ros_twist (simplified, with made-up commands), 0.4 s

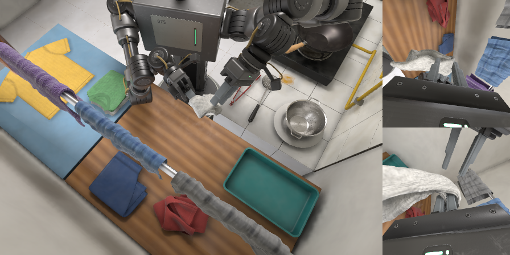R 533 182 1146, 66 75 0, 17 -15 97, 4. L 520 227 1186, 52 -45 -73, 55 -48 68, 30. Base. Camera 841 224 1751, -37 -9 -93, -22 98 -1

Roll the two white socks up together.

right_twist: {linear: {x: 0.000, y: 0.000, z: 0.000}, angular: {x: 0.00, y: 0.00, z: 0.00}}
right_gripper: {position: 0.000}
left_twist: {linear: {x: 0.004, y: 0.003, z: -0.001}, angular: {x: -0.04, y: -0.04, z: 0.00}}
left_gripper: {position: 0.030}
cmd_vel: {linear: {x: 0.000, y: 0.000}, angular: {z: 0.000}}
